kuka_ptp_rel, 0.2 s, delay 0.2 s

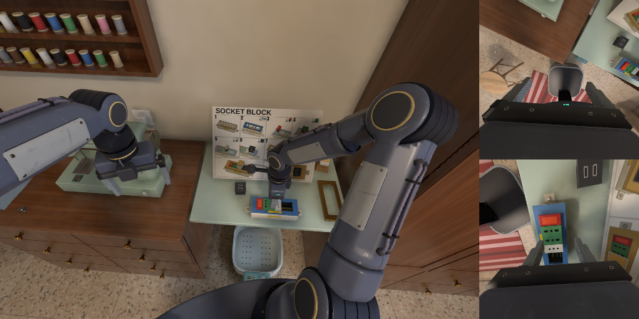R joints 18 32 12 114 -44 39 -41, 432 -255 869, 0 0 -100, 94 -35 0, 61. L joints -31 17 -9 97 -17 74 28, 438 121 1094, 0 0 -100, 0 -100 0, 110. Torso joints 534. Base. Camera 80 -23 1548, 62 -19 -76, -28 -96 1

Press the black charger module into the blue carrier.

R: PTP_REL {A1 -3.68, A2 4.66, A3 0.85, A4 -7.10, A5 0.93, A6 3.79, A7 0.61}
